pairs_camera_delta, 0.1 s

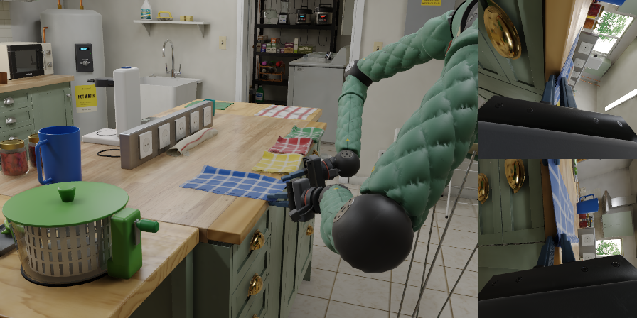R 149 73 1493, -95 28 -13, -22 -92 -33, 14. L 97 116 1347, -73 4 68, -16 -98 -11, 10. Base. Camera 1400, 2 -96 -28

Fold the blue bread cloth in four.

R: position x=+1 y=+0 z=+0 rotation rx=-0.2 ry=+0.1 rz=-0.5 grip=-7 | L: position x=+0 y=-2 z=-1 rotation rx=-0.3 ry=+0.1 rz=-0.4 grip=-4 | base forward=+0 left=+0 turn_left=+0.0
